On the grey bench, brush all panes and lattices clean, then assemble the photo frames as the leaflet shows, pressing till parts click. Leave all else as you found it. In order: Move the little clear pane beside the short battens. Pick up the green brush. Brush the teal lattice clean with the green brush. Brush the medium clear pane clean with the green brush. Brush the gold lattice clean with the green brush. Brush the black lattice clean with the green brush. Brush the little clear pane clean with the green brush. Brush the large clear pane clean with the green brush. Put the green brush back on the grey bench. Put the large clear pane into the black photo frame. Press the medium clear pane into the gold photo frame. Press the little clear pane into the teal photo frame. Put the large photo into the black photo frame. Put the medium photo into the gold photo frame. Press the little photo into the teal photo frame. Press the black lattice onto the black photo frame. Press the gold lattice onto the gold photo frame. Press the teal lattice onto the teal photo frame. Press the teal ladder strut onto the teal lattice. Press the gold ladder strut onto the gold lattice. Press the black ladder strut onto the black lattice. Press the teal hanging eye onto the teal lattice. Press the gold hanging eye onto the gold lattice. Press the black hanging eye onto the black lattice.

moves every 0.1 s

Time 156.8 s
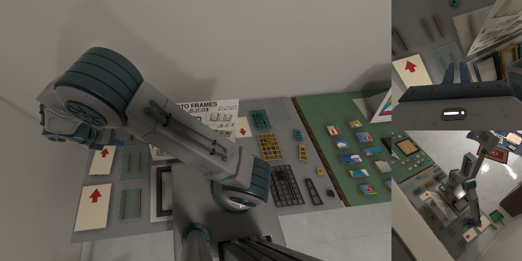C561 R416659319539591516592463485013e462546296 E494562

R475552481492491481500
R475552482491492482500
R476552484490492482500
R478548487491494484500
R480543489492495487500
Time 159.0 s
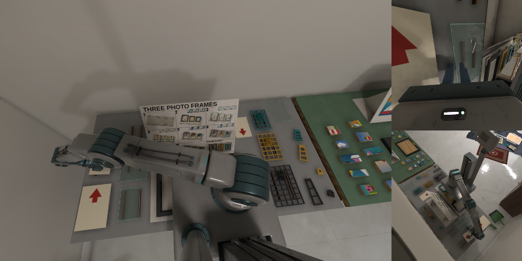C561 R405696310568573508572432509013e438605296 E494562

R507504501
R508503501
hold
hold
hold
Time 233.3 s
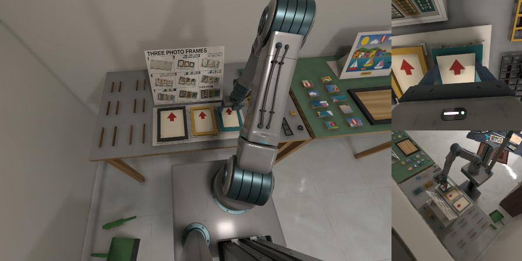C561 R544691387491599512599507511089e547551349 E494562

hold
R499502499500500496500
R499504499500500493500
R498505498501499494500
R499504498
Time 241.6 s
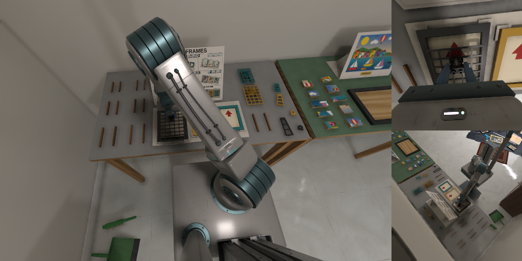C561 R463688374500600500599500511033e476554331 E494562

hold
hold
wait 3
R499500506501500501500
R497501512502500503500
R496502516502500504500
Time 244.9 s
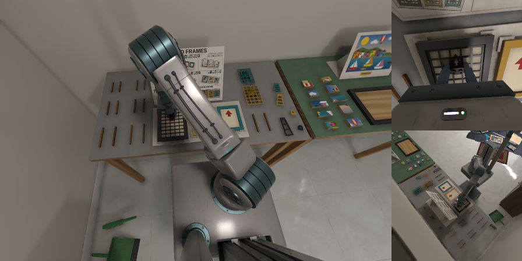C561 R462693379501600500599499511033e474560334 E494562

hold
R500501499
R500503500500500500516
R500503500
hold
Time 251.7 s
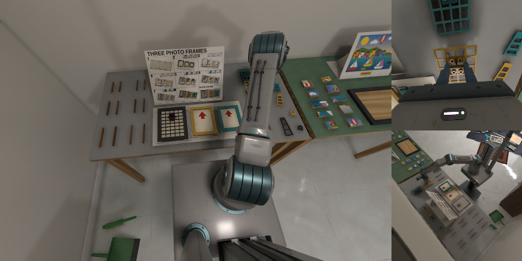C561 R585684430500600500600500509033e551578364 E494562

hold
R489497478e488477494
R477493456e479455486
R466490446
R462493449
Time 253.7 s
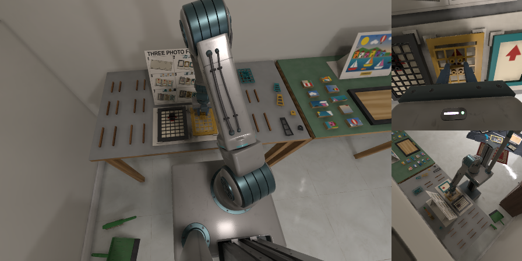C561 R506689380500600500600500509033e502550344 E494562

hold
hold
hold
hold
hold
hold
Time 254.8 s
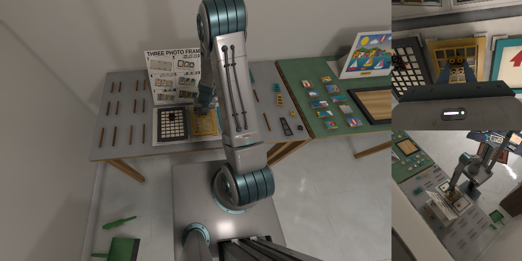C561 R505691381493600503599507511033e511550348 E494562

R505503496
hold
hold
R500502500499500498500
R500504500498500496500
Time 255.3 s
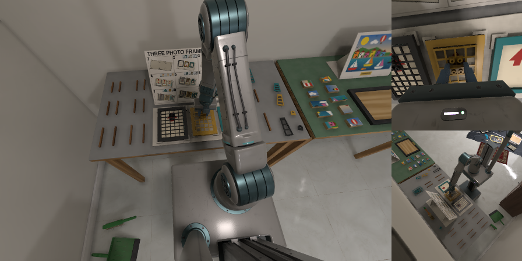C561 R506692380494600503599506510033e512550348 E494562

R500505500497500494500
R500505500498500495500
R500507500499500497500
R500508500
R500507500
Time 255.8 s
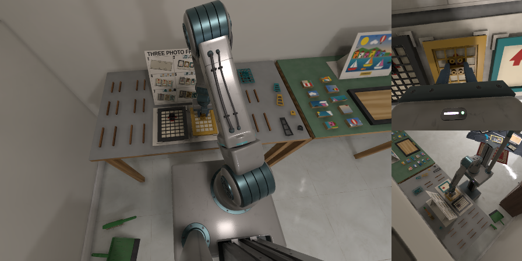C561 R506694381500600500599500510033e503553348 E494562

hold
R500504500
R500501500
R500498500
R500496500
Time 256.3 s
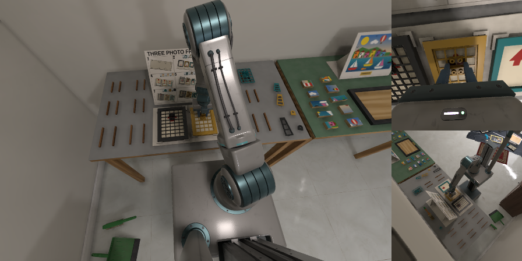C561 R506693381500600500599500510033e503553348 E494562

hold
hold
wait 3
R501501500
R501504500500500500516
hold
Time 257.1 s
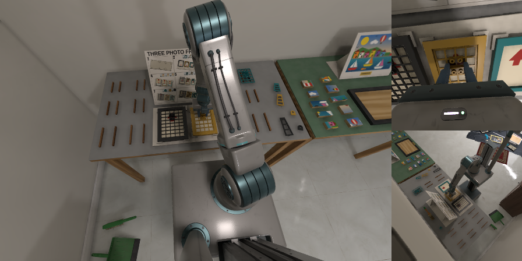C561 R506693381500600500599500510044e503553348 E494562

hold
hold
R499498500
R500488500
R500477500
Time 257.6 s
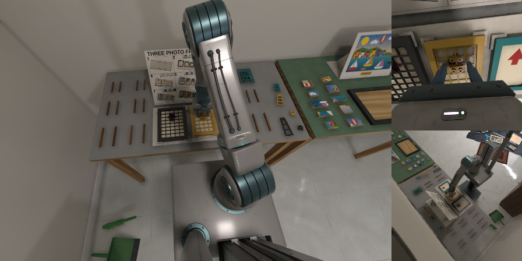C561 R506691381500600500599500510049e503552347 E494562

R500470500
R500472499
R500482500
hold
hold
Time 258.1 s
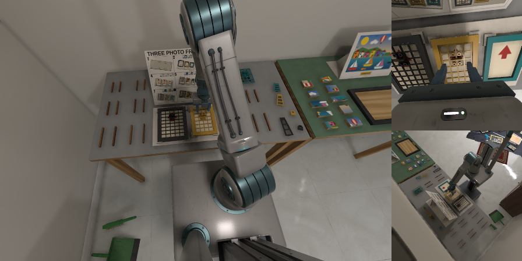C561 R506681381500600500599500510049e503544340 E494562

hold
R523496509500500500503
R547492519
R560490526e532501512
R558492527499500500500e529505512
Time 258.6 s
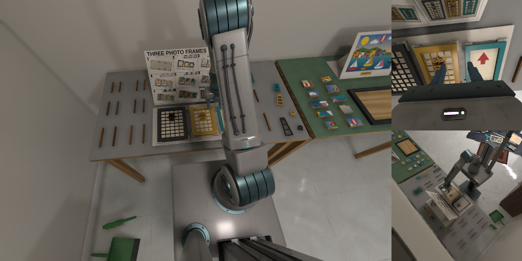C561 R523678388500600500599500510052e511545343 E494562

R555494529
R556496532
R555497534
R552500536
R550502538
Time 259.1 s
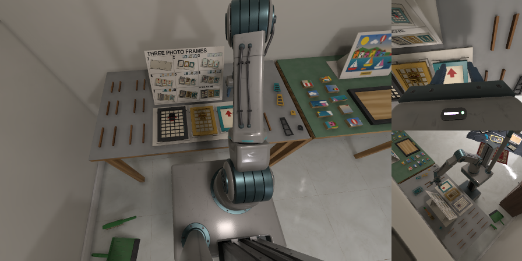C561 R551677406500600499599500510052e527551352 E494562

R549504540501499500500
R548505542
R545507543
R542509544500500499500
R538511544
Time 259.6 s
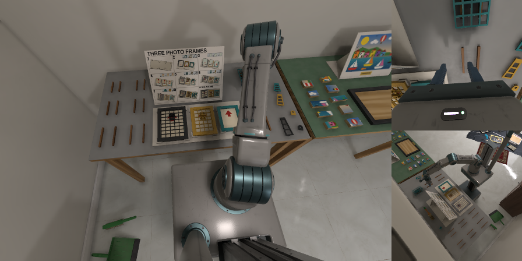C561 R573680426500600499599500511052e542570362 E494562

R533511541
R526509534
R515505520
R505502508
hold
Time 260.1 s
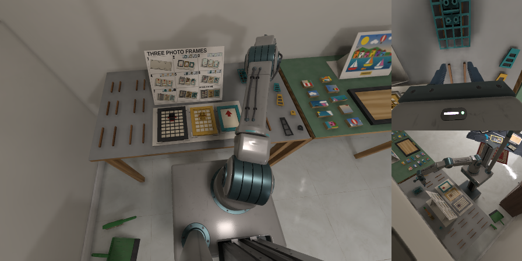C561 R584683440500600500599500511052e551589366 E494562

hold
B501500500
B509500500
B524500500
B540500499
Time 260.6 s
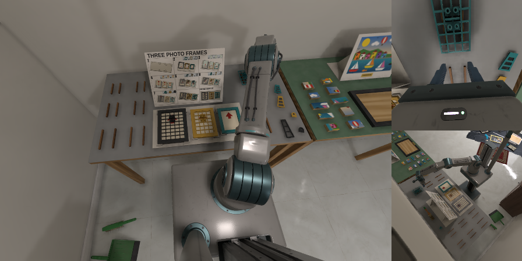C561 R584683440500600500599500511052e551589365 E494562

B551500499
B554500499
B550500499
B539500499
B522500500
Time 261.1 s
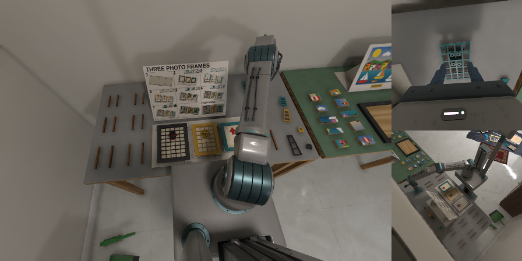C561 R584684440500600500599500511052e551589366 E494562

hold
hold
hold
hold
hold
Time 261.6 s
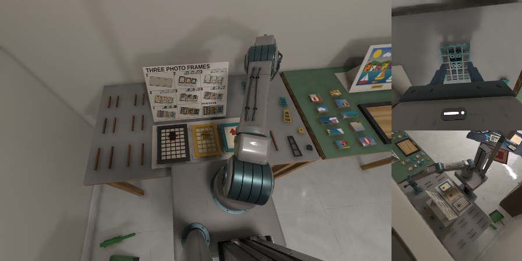C561 R584683440500600500599500511052e551589366 E494562

hold
R499510499
R498520498
R498524497
R499519498
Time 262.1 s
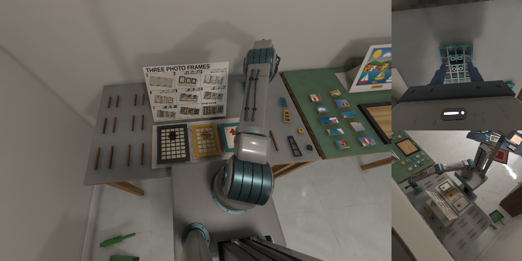C561 R583691439500600500599500511052e551592367 E494562

R499516499
R500513500
R500508500
hold
hold
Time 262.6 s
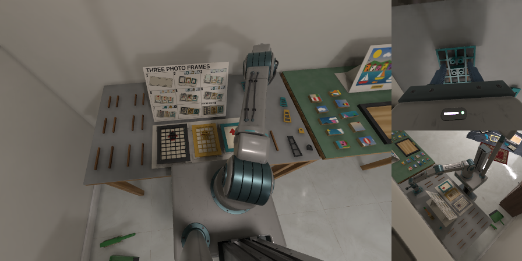C561 R583695439500600500599500511052e552596367 E494562

R500499500500500500460
R500499500500500500460
R500500500500500500460
R500500500500500500490
R500498500500500500490
R500489500500500500490
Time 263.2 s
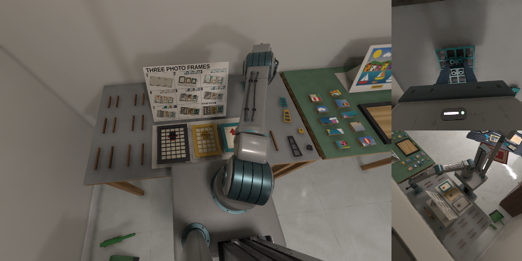C561 R583695439500600500599500511033e552596367 E494562

R500478500
R500473500
R500474500
R500484500
hold
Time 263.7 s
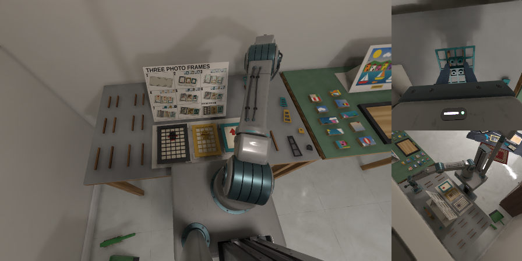C561 R583684439500600500599500511033e551588366 E494562

hold
R500500500
R499498496
R494492480
R487484461
R484481447
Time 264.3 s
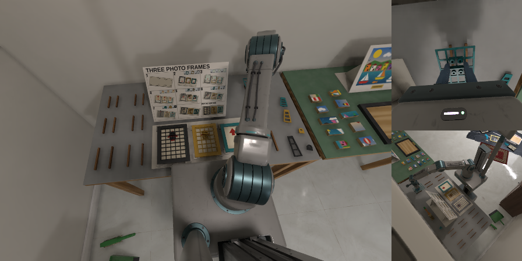C561 R581681431500600500599500511033e548577363 E494562

R486483441
R489488439
R490491438e491457475
R489495438
R487499438
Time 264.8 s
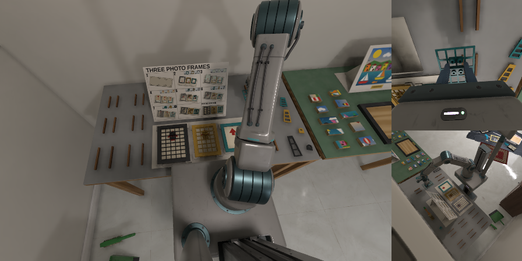C561 R574675400500600500599500511033e543551351 E494562

R485504439
R483507440
R478511444
R473515447
R467518451
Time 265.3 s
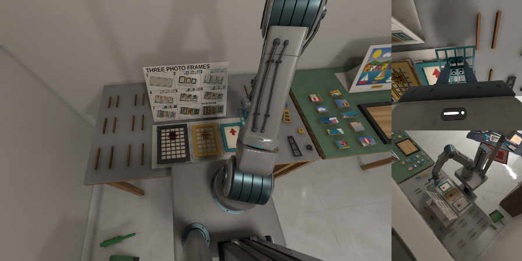C561 R566679373500600500599500511033e544541341 E494562

R464520456
R463520463
R465518471
R477511483
R490505493
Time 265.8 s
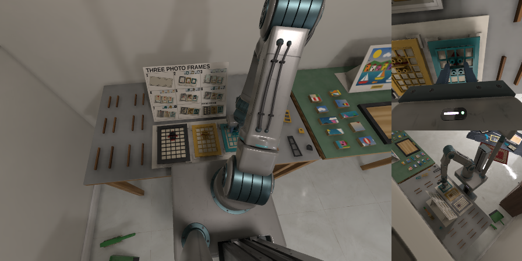C561 R548689353501600500599499512033e544543343 E494562

hold
hold
hold
hold
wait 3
R500500500501501501500
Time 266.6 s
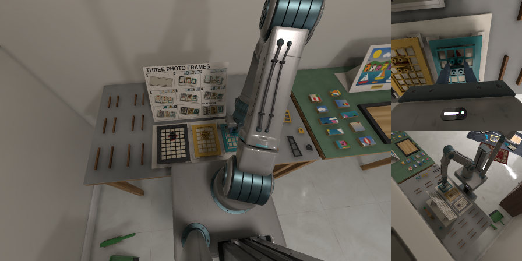C561 R547689353500600500599500511033e544543343 E494562

R500500501502501503500
R500500501502500504500
R500500501502500504500
R500500501502500504500
R500501501502500504500
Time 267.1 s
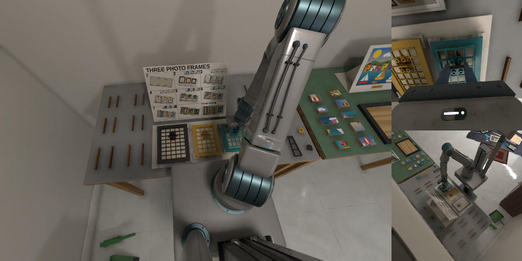C561 R547689353495600503599505511033e554543341 E494562

R500504500502500503500
R500507500
R502506498
R504503496
R504500496
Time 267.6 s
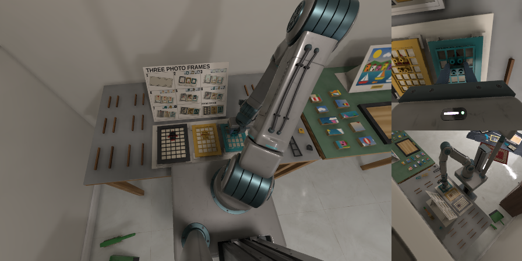C561 R548691353492600505599507511033e560546341 E494562

hold
R500501500499500498500
R500502500498500496500
R500503500497500496500
R500503500498500496500
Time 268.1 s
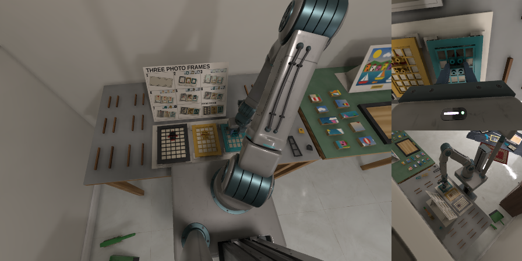C561 R548692353496600503599504511033e555546343 E494562

R500503500498501496500
R499504500498501496500
R499506500
R499508500
hold
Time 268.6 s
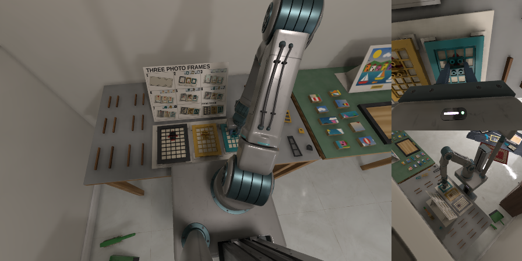C561 R548694353501600500599499510033e548547347 E494562

hold
R500503500
R500501500
R500498500
R500496500
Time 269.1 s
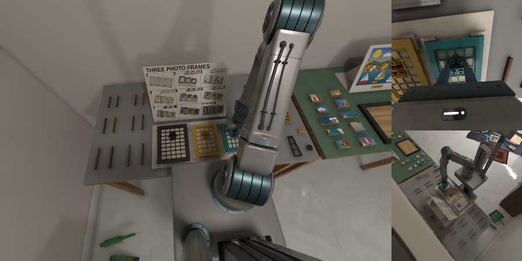C561 R548693353500600500599500510033e548547346 E494562

R500496500
hold
hold
R500499500
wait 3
R500502500
R500504500500499500516
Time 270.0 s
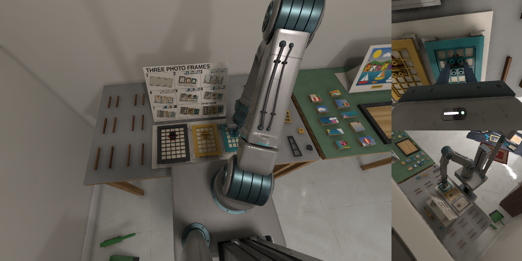C561 R548693353500600500599500510033e548547346 E494562

R500504500
R500501500500500500500
hold
R500498500
R500488500
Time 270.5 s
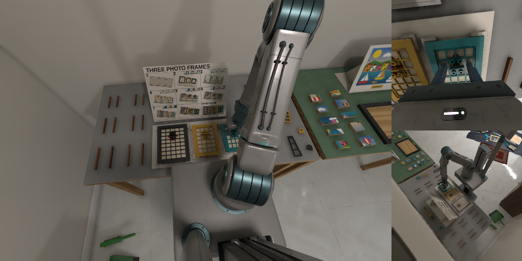C561 R548694353500600500599500511049e548547346 E494562

R500477500
R499470499
R500471499
R500482500
hold
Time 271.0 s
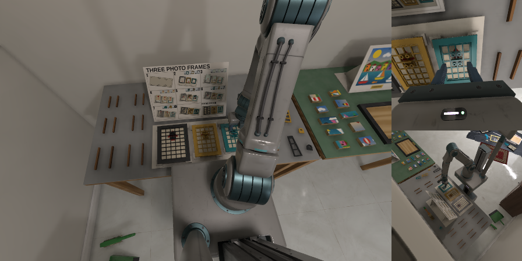C561 R548681353500600500599499510049e541536337 E494562

hold
R500500500
R504499502500500500505
R522496515500502500500
R542494529500504500500e507505504
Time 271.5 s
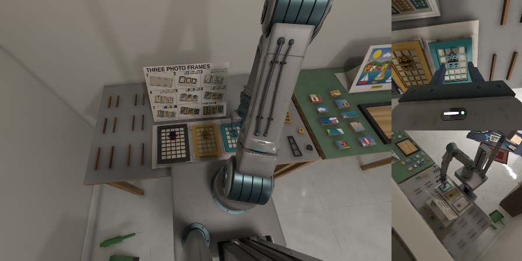C561 R554680357500600500600499509054e542537337 E494562

R554493537500505500500e510508507
R555494538500505500500e514512510
R555496538500505500500
R555498538500505500500
R555500538500504499500
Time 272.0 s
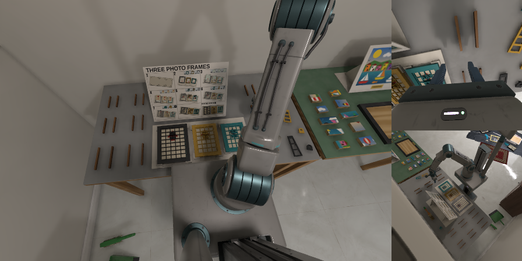C561 R581678377500600500600500500054e549543342 E494562

R555502538500504499500
R555504537500505500500
R555506537501505500500
R554507538501505499500
R553509538501505499500
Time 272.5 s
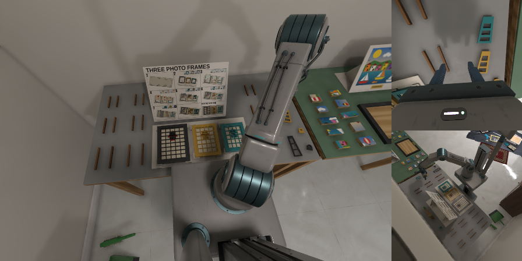C561 R607680394500600500600500492054e562560351 E494562

R552511537501505500500
R551513535501504500500
R545512531501504500500
R536511526
R521506516501502499500
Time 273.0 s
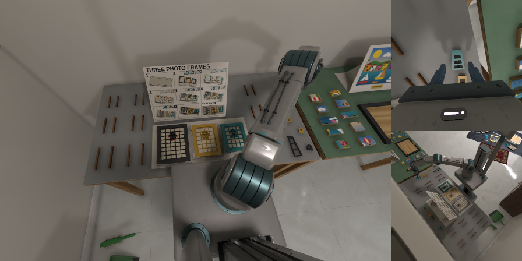C561 R631686411500600500599500485054e577586356 E494562

hold
hold
R499500500
hold
hold
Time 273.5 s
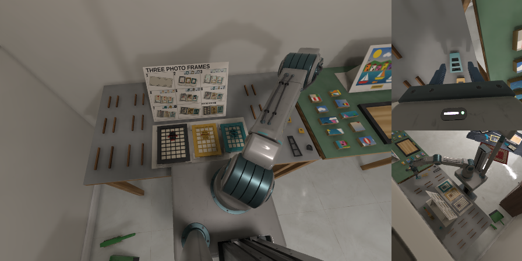C561 R633687413500600500599500484054e578589356 E494562

hold
hold
hold
R498510501
R497520502499500500500
R497525502
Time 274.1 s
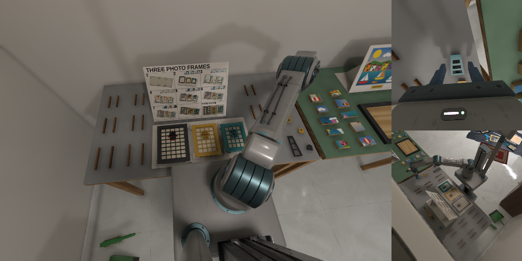C561 R632692413500600500599500484054e578592356 E494562

R498521502
R499517500
R500514500500499501500
R500508500
R500503500500500500500
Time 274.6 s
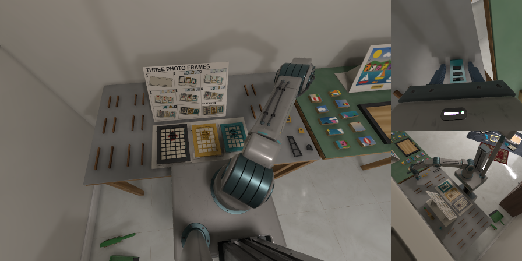C561 R632699413499600499599500485054e579599357 E494562

hold
hold
hold
R500500500500500500460
R500500500500500500460
R500500500500500500460
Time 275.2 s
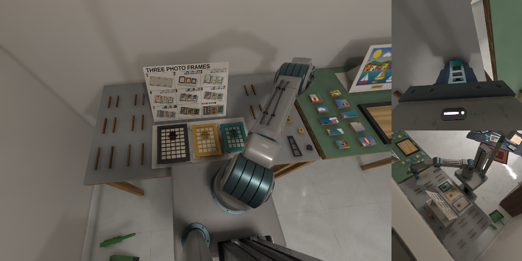C561 R632699414500600499599500485034e579599357 E494562

R500500500500500500490
R500494500500500500490
R500483500500500500490
R500474500
R499472500e493480500
